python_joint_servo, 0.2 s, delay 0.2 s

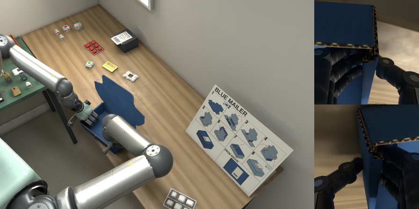R joints 98 29 -114 116 -58 -19 82, 509 -72 36, 30 15 -94, -4 99 15, 4, tips 0 -12 143, 23 10 145, 0 10 145, -23 10 145. L joints 107 32 -126 118 -56 -17 79, 514 153 31, 30 -1 -95, 4 100 0, 3, tips 0 11 143, 23 -10 145, 0 -9 145, -23 -9 146. Torso joints 689. Base. Camera 113 -603 1200, 47 37 -80, 63 -78 0
right.servo_j([1.717, 0.502, -1.995, 2.019, -1.011, -0.325, 1.436])
right.gripper.move(0.004)
right.move_thumb(0.000, -0.012, 0.143)
right.move_index(0.023, 0.010, 0.145)
right.move_middle(0.000, 0.010, 0.145)
right.move_ring(-0.023, 0.010, 0.145)
left.servo_j([1.862, 0.550, -2.205, 2.054, -0.976, -0.296, 1.379])
left.gripper.move(0.003)
left.move_thumb(0.000, 0.011, 0.143)
left.move_index(0.023, -0.010, 0.145)
left.move_middle(0.000, -0.009, 0.145)
left.move_ring(-0.023, -0.009, 0.146)
torso.move(0.689)
base.move(0.000, 0.000, 0.000)

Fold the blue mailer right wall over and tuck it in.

right.servo_j([1.727, 0.371, -2.001, 1.961, -1.138, -0.315, 1.558])
right.gripper.move(0.000)
right.move_thumb(0.000, 0.008, 0.133)
right.move_index(0.023, 0.002, 0.142)
right.move_middle(0.000, 0.002, 0.142)
right.move_ring(-0.023, 0.000, 0.141)
left.servo_j([1.861, 0.545, -2.204, 2.049, -0.978, -0.293, 1.382])
left.gripper.move(0.000)
left.move_thumb(0.000, -0.019, 0.123)
left.move_index(0.023, 0.002, 0.140)
left.move_middle(0.000, 0.007, 0.137)
left.move_ring(-0.023, 0.002, 0.142)
